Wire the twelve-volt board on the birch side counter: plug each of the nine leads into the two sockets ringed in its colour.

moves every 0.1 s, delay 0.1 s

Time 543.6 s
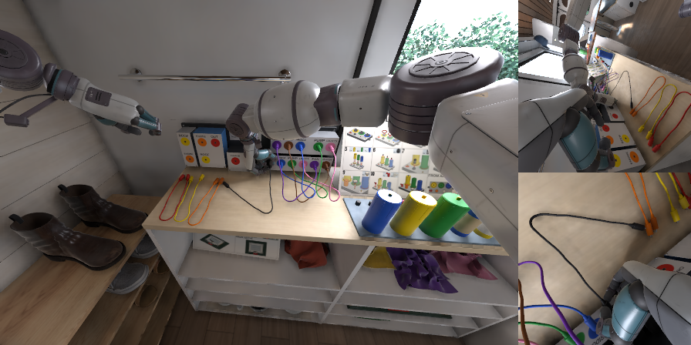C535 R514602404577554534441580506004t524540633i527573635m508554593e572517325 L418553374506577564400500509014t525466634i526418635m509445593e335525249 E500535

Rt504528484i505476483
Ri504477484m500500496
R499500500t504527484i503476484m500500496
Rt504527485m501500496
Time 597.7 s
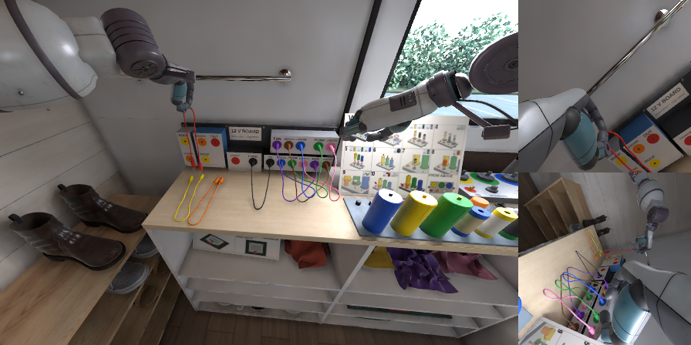C535 R571550361506577564400501509014t524534633i526582636m509554593e667527245 L446541400483591538492537408000t524450634i528434635m509444579e360510285 E500535

L548501495e526489524
L546500496t501494497e527489523
L544500496t501495497e526492522
L539500496t501494497e524493519
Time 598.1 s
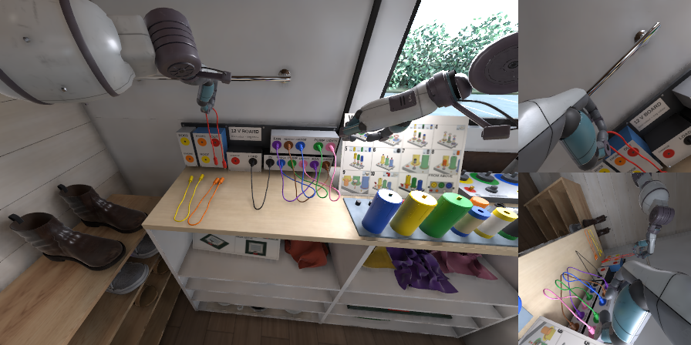C535 R571550361506577564400501509014t524534633i526582636m509554593e667527245 L462541398483591538492537408000t524450634i528434635m509444579e368506292 E500535

L534499497t501495497e522492516
L528500497t501494497
L523500498499500500500t501495497
L517500498
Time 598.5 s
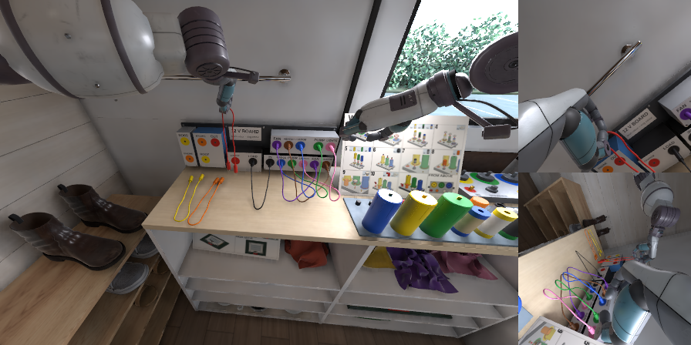C535 R571550361506577564400501509014t524534633i526582636m509554593e667527245 L476541396483591538492537407000t524450634i528434635m509444579e379504300 E500535

L513499499
L508500499
hold
L501503500
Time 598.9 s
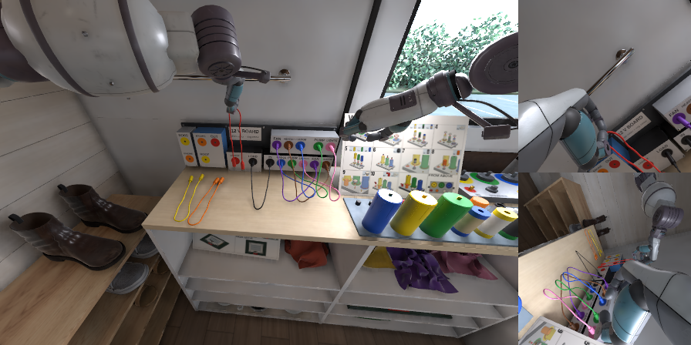C535 R571550361506577564400500509014t524534633i526582636m509554593e667527245 L480541396483591537492536407000t524450634i528434635m509444579e381503302 E500535

L500505500
L500508500
L500509500e500500500
L500507500
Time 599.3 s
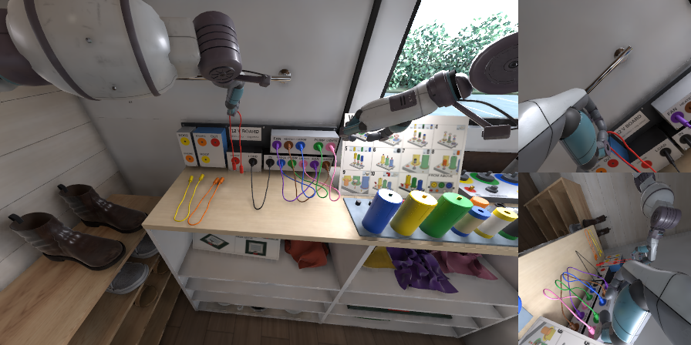C535 R571550361506577564400500509014t524534633i526582636m509554593e667527245 L480544396483591537491536407000t524450634i528434635m509444579e381504302 E500535

hold
hold
hold
hold
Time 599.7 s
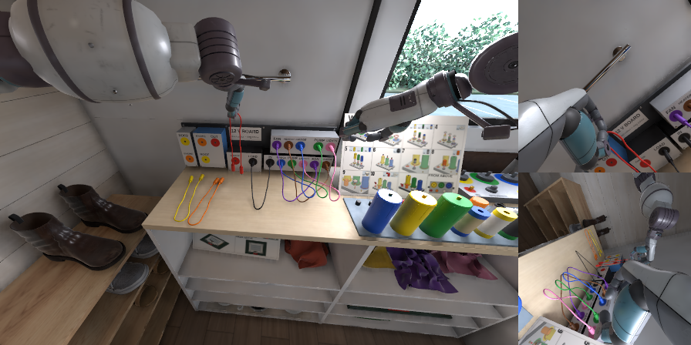C535 R571550361506577564400500509014t524534633i526582636m509554593e667527245 L480545396483591537491536407000t524450634i528434635m509444579e381504302 E500535

hold
hold
hold
hold
